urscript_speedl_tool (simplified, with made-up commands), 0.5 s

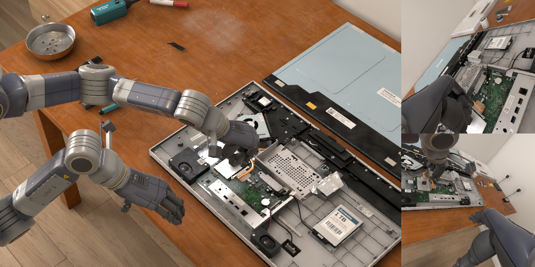R -142 1195 819, 0 100 0, 100 0 -7, 96, tips 15 -12 123, 21 106 124, 4 106 125, -13 107 122, -28 104 102. L 63 1280 1009, 0 100 1, -98 0 -20, 0, tips 21 -44 80, 18 -48 125, 6 -43 74, -10 -40 66, -22 -39 60. Camera 1363, -2 76 65, 100 3 0

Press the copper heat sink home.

right: speedl(in_tool([0.000, 0.000, 0.000, 0.00, 0.00, 0.00]), a=5)
right: rq_move(0)
right: set_thumb([0.000, 0.000, 0.000])
right: set_index([0.000, 0.000, 0.000])
right: set_middle([0.000, 0.000, 0.000])
right: set_ring([0.000, 0.000, 0.000])
right: set_little([0.000, 0.000, 0.000])
left: speedl(in_tool([-0.003, 0.001, 0.050, 0.00, 0.00, 0.00]), a=5)
left: rq_move(255)
left: set_thumb([0.000, 0.000, 0.000])
left: set_index([0.000, 0.000, 0.000])
left: set_middle([0.000, 0.000, 0.000])
left: set_ring([0.000, 0.000, 0.000])
left: set_little([0.000, 0.000, 0.000])
